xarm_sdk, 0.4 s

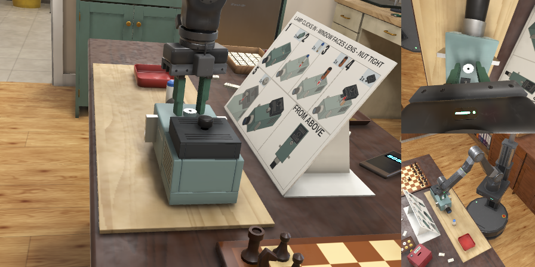R 500 -306 116, 0 0 -100, 96 -26 0, 36. Base. Camera -54 -907 443, 64 65 -42, 74 -66 12
arm.set_servo_cartesian([500.4, -306.3, 116.3, -180.0, 0.0, 74.8])
arm.set_gripper_position(280)
base.move(0.0, 0.0, 0.0)

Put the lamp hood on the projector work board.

arm.set_servo_cartesian([491.3, -316.9, 169.2, -184.0, -4.9, 66.8])
arm.set_gripper_position(383)
base.move(0.0, -0.1, 0.0)
